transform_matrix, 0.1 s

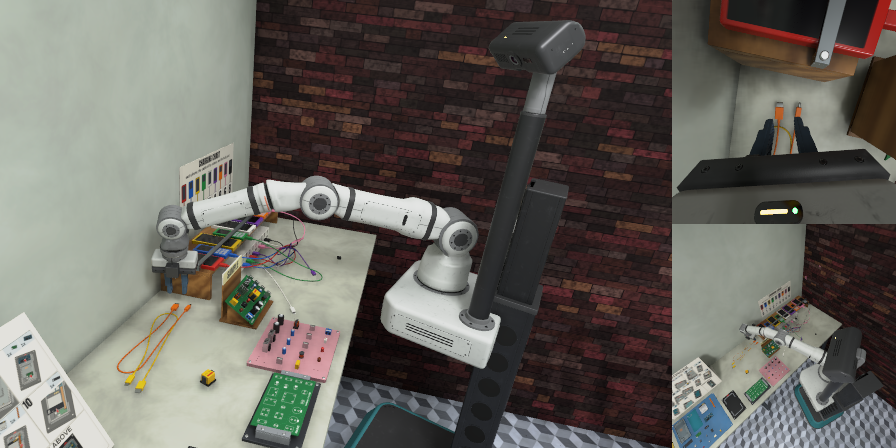R 685 425 872, 12 -16 -98, -82 -57 0, 28. Base. Camera -156 1207 1549, 40 -84 -37, -87 -47 12
matrix: 0.558 -0.822 0.118 0.685 -0.805 -0.570 -0.164 0.425 0.202 -0.004 -0.979 0.872; gripper: 0.028
base: 0.000 0.000 0.000

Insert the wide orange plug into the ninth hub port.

matrix: 0.560 -0.820 0.121 0.688 -0.804 -0.573 -0.160 0.425 0.200 -0.008 -0.980 0.869
